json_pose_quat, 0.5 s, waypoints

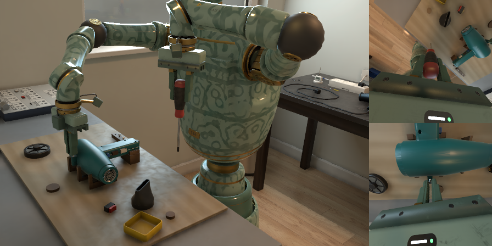R 574 -48 101, 1 -1 -100, -19 98 -1, 8. L 359 176 291, 0 0 -100, 50 -86 0, 29. Base. Camera 926 902 586, -58 -72 -37, -79 61 4
{"right": {"position": [0.574, -0.048, 0.101], "rotation": [0.003, -0.096, 0.995, -0.004], "gripper": 0.008}, "left": {"position": [0.359, 0.176, 0.291], "rotation": [0.001, 0.965, 0.261, 0.000], "gripper": 0.029}, "base": [0.000, 0.000, 0.000]}

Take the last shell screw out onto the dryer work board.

{"right": {"position": [0.557, -0.061, 0.140], "rotation": [0.003, -0.088, 0.996, -0.003], "gripper": 0.006}, "left": {"gripper": 0.001}}
